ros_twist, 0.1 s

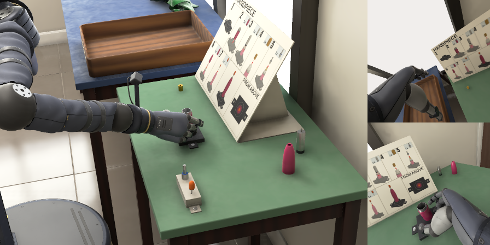R 450 -384 46, 61 58 -54, 69 -72 1, 37, tips 15 11 124, 15 82 125, 6 43 74, -10 41 65, -22 40 58. L 508 -23 334, 0 0 -100, -100 0 0, 96, tips 15 12 123, 21 -106 124, 4 -106 125, -13 -107 122, -28 -104 102. Base. Camera -37 -1609 822, 31 80 -51, 92 -39 -6

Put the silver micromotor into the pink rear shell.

right_twist: {linear: {x: -0.002, y: 0.003, z: 0.018}, angular: {x: 0.00, y: 0.00, z: 0.00}}
right_gripper: {position: 0.037}
right_thumb: {thumb_x: 0.000, thumb_y: 0.000, thumb_z: 0.000}
right_index: {index_x: 0.000, index_y: 0.000, index_z: 0.000}
right_middle: {middle_x: 0.000, middle_y: 0.000, middle_z: 0.000}
right_ring: {ring_x: 0.000, ring_y: -0.011, ring_z: 0.009}
right_little: {little_x: 0.000, little_y: 0.000, little_z: 0.000}
left_twist: {linear: {x: 0.000, y: 0.000, z: 0.000}, angular: {x: 0.00, y: 0.00, z: 0.00}}
left_gripper: {position: 0.096}
left_thumb: {thumb_x: 0.000, thumb_y: 0.000, thumb_z: 0.000}
left_index: {index_x: 0.000, index_y: 0.000, index_z: 0.000}
left_middle: {middle_x: 0.000, middle_y: 0.000, middle_z: 0.000}
left_ring: {ring_x: 0.000, ring_y: 0.000, ring_z: 0.000}
left_little: {little_x: 0.000, little_y: 0.000, little_z: 0.000}
cmd_vel: {linear: {x: 0.000, y: 0.000}, angular: {z: 0.00}}
